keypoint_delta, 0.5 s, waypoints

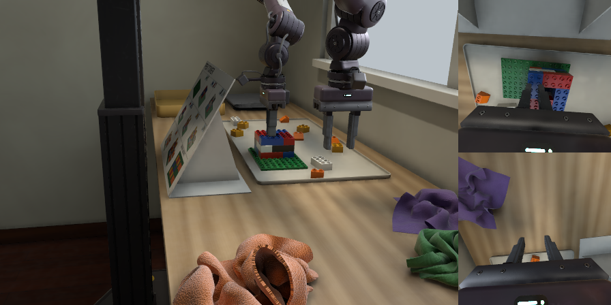R 235 258 922, 0 100 0, -99 0 -14, 40. L 119 306 1218, 0 100 0, -14 0 99, 13. Base. Camera 394, 0 29 96, 100 -1 0

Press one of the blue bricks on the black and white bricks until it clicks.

R500500500 L500517500 B500500500
